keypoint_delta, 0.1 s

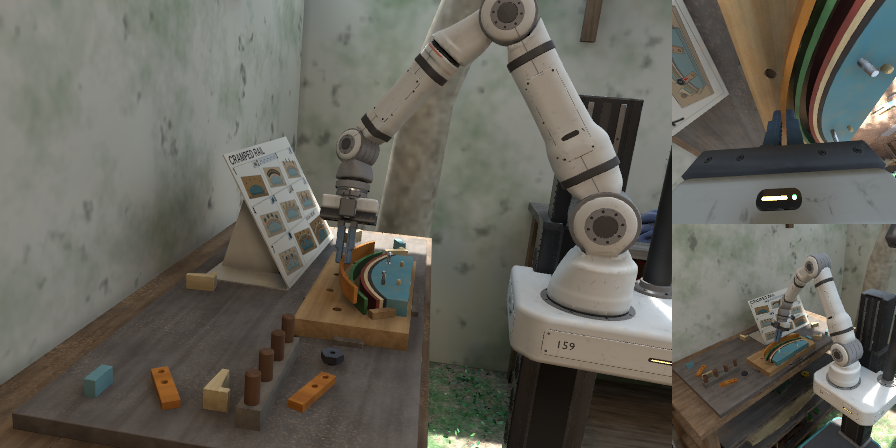R 40 350 1095, -6 93 -35, 99 1 -16, 6. Base. Camera 457, 2 25 97, 100 -7 0

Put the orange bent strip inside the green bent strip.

R499502500507501498495501500 B500500500
